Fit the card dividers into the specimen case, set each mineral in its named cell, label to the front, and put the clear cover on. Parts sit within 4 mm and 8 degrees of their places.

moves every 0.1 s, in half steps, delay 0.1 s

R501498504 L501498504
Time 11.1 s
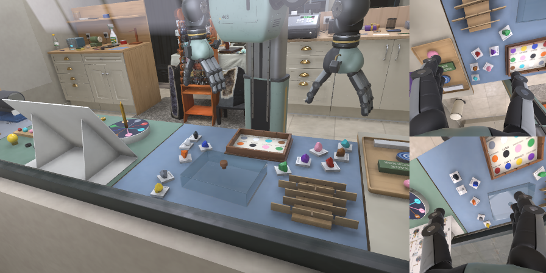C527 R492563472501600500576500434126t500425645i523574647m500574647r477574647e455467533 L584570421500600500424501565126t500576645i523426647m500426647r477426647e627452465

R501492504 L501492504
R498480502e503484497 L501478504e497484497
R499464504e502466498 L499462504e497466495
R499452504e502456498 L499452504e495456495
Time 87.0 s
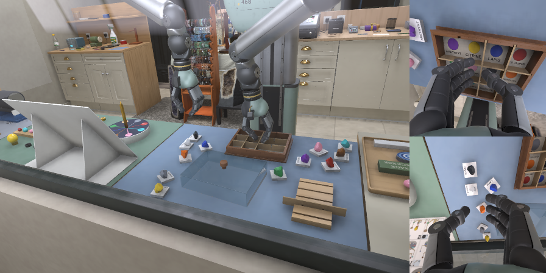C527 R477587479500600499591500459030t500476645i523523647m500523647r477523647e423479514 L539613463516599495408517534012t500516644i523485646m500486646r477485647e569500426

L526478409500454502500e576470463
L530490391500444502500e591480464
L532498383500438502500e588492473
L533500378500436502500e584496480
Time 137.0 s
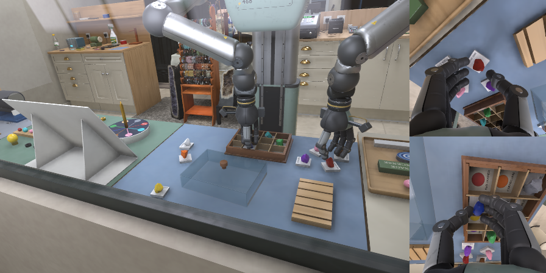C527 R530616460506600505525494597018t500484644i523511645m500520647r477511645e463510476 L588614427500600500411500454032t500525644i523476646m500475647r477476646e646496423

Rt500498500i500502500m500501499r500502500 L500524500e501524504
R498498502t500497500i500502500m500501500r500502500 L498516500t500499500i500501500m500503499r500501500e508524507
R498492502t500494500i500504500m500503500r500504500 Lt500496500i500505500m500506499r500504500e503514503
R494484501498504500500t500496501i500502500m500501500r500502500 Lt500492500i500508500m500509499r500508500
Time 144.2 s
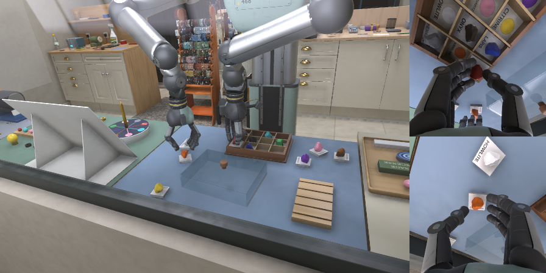C527 R471613458500600500595500532034t500474645i523525647m500526647r477525647e430503506 L518615463500600500512500401020t500518645i523488645m500480647r477488645e574513427

L502506502
hold
L502500502
hold
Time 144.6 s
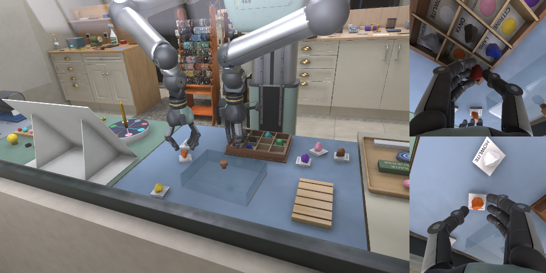C527 R471613458500600500595500532034t500474645i523525647m500526647r477525647e430503506 L518617464501600498512498401020t500517645i523488645m500480647r477488645e573514428

hold
R500504502 Lt500497499m500506498
R500512502 Lt500501500m500501500
R501520504 Li500499500m500499500r500499500
R501524504500502500500 Lt500501500
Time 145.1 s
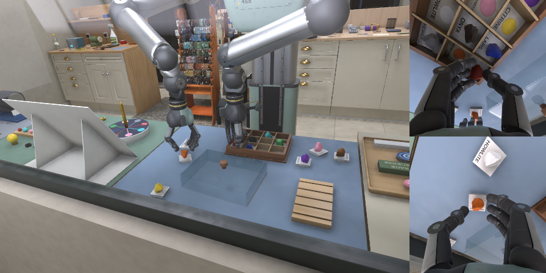C527 R471614458500600500595500532034t500474645i523525647m500526647r477525647e430504506 L518617464501600498512498401021t500518645i523488645m500479647r477488645e573514428

R500520502 Lt500501500i500498500m500499500r500498500
R502512502t500502500i500498500m500497500r500498500 Lt500502500i500498500r500498500
Rt500506500i500495500m500494500r500495500 L502492500t500505500i500496500m500497499r500496500
Ri500492500m500491500r500492500 L506482499500496500500t500504500i500499500m500499499r500499500
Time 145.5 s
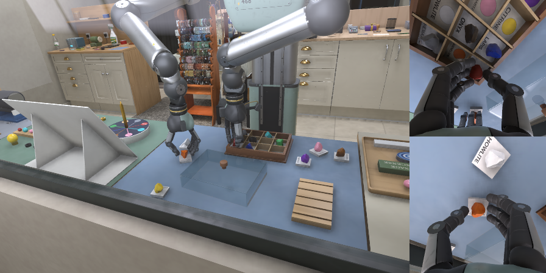C527 R471619459500600500595500531034t500474645i523524647m500525647r477524647e430506506 L518617464501600498512498401023t500518645i523487645m500477648r477487645e573514428

Rt500505500i500495500m500494500r500495500 L517474494500484500500t500505500i500493500m500497499r500494500e509476486
Ri500495500m500499500r500495500 L530472487500468500500t500505500i500492501m500497500r500492501e518466480
Ri500499500m500497499r500499500 L548476477500446500500i500492501m500498500r500492501e542478475
Rt500505498i500499499m500495498r500499499 L565484468500426500500m500501500e563480468
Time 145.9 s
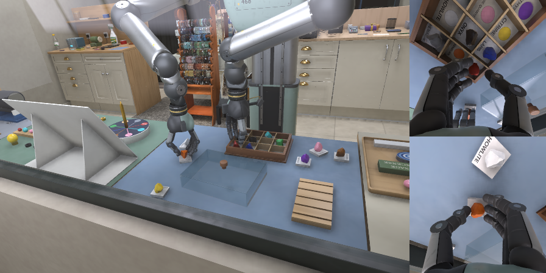C527 R471619459500600500595500531024t500478645i523518647m500520648r477518647e430506506 L521612462501600498524498403031t500523645i523481646m500475647r477481646e575510426

Rt500508497i500498499m500493498r500498499 L576492461502412500500e577482467
Rt500509497i500497499m500493498r500497499 L583496460502404500500e592492472
L585498459502400500500i500499500e604504480
Rm500491498 L585498459500400500500e609504485
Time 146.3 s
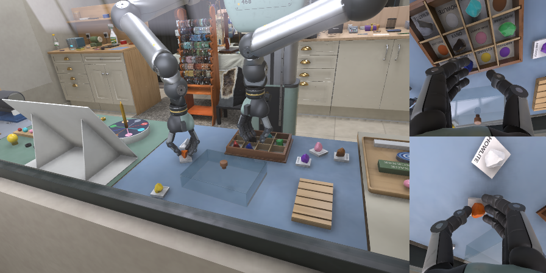C527 R471619459500600500595500531023t500480645i523516646m500520647r477516646e430506506 L537610454501600499577499436033t500526645i523477646m500475647r477477646e592507419

R502494502 L585500457500400500500
R502488502i500499500m500490497r500499500 L585500459500400500500
R502482500 L581502460500408500500
R500478502 L578504463500418500500
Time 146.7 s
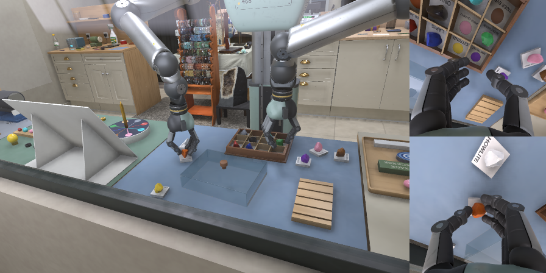C527 R471618459500600500595500531023t500481645i523514646m500521648r477514646e430506506 L556610445501600500600499507033t500526645i523476646m500475647r477477646e616508418

R500480502 L567506467500434500500e579494514
R500486502 L554508474500456500500e558492512
R500492502 L535508482498476500500r500499500
L520508490
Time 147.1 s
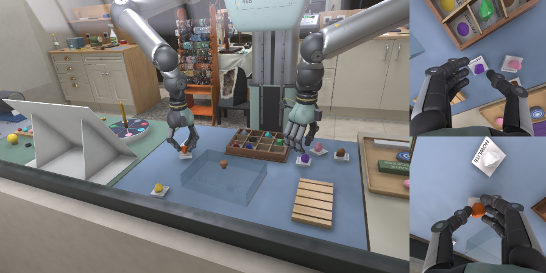C527 R471614459500600500595500531022t500481645i523514646m500521648r477514646e429504506 L570611438500600500584500554033t500526645i523476646m500475647r477477646e634507421

L508504498500498500500
L502500502
L500498502
R500498502
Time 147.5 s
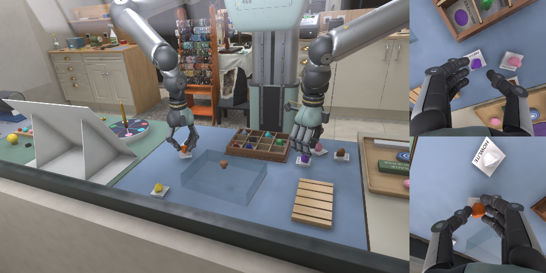C527 R471614459500600500595500531022t500481645i523514646m500521648r477514646e429504506 L573613436500600500581500558033t500526645i523476646m500475647r477476646e637507422

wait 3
L498500502
hold
hold
L500498502
hold
R500494502
R500486502
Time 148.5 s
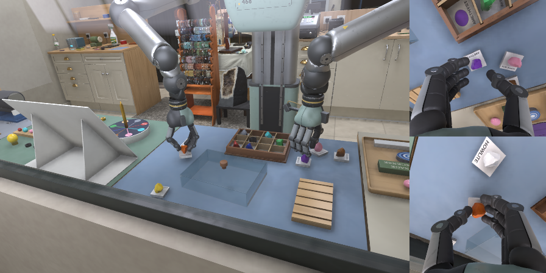C527 R471614459500600500595500531022t500481645i523514646m500521648r477514646e429504506 L573613436500600500582500558033t500526645i523476646m500475647r477476646e637507422

R505478503498494500500
R511472506500486500500
R522472508500470500500i500499500m500489497r500499500
R537476511500450500500
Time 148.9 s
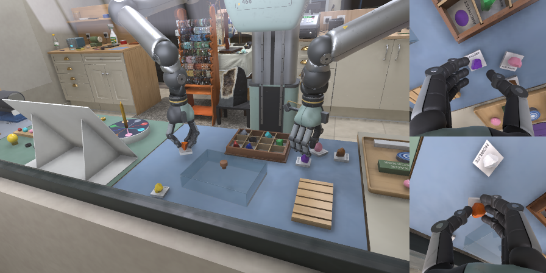C527 R472610459500600500593500536022t500481645i523514646m500521648r477514646e429502506 L573613436500600500582500558033t500526645i523476646m500475647r477476646e637507422

R551484518500432500500e513486475
R559492520500420498500e520486467
R561496520502414498500
R564498521502410498500
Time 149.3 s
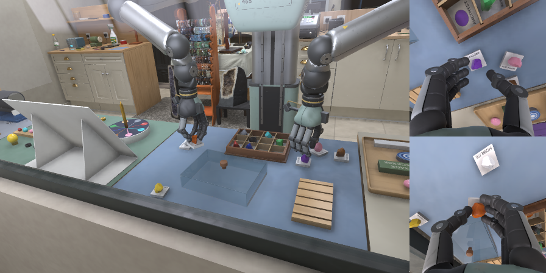C527 R482606462501600499566500575022t500481645i523513645m500521648r477513645e431499502 L573613436500600500582500558033t500526645i523476646m500475647r477476646e637507422

R564498521502410498500
R566498521502410498500
R566498521502410498500
R564498521502410498500e543496454
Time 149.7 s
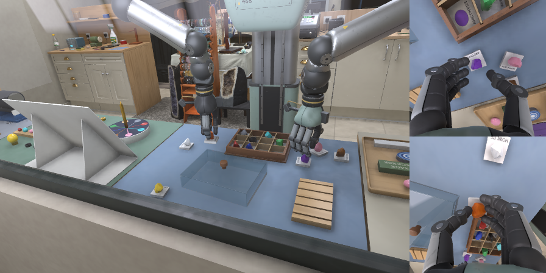C527 R496606467502600501504499600022t500481645i523513645m500521648r477513645e437498494 L573613436500600500582500558033t500526645i523476646m500475647r477476646e637507422

R562500522502410500500e547492451
R564500521502412500500e553492450
R563498519502414500500
R562500522502414500500
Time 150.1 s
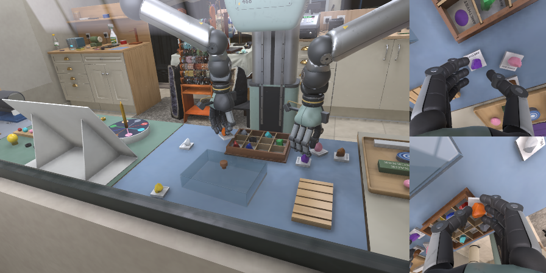C527 R510606471501600503440498580022t500481645i523513645m500521648r477513645e448497483 L573613436500600500582500558033t500526645i523476646m500475647r477476646e637507422

R553504519502424500500
R540508516500442500500
R527510511500462498500
R511510506500480498500
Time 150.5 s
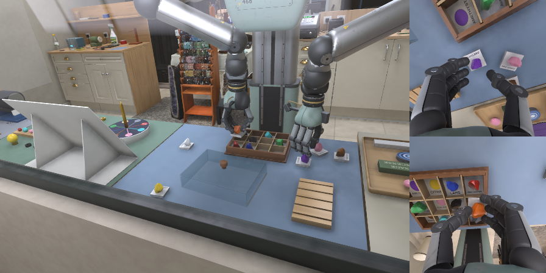C527 R522607475499600504406498535022t500481645i523513645m500521648r477513645e460497475 L573613436500600500582500558033t500526645i523476646m500475647r477476646e637507422

R503508503500492500500
hold
hold
hold
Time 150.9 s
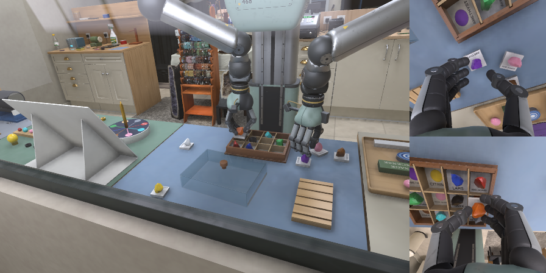C527 R524609475499600504404498526022t500481645i523513645m500521648r477513645e462499474 L573613436500600500582500558033t500526645i523476646m500475647r477476646e637507422

R501500504
R501504504498500502500
R499508504
R499510504498500502500m500488496
R501512504
